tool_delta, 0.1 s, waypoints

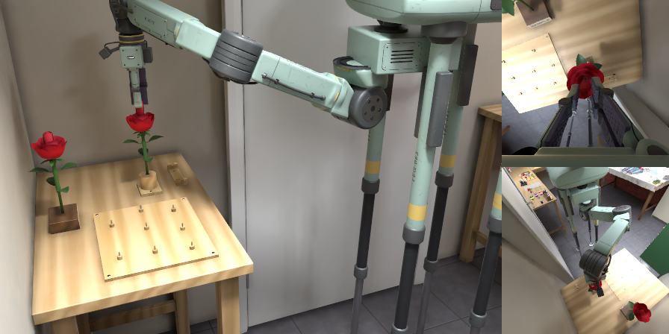R -304 374 1283, 1 100 0, -5 0 100, 20. Base. Camera 635, -1 41 91, 100 1 0

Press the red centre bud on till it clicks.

R500500508500501501480 B500500500
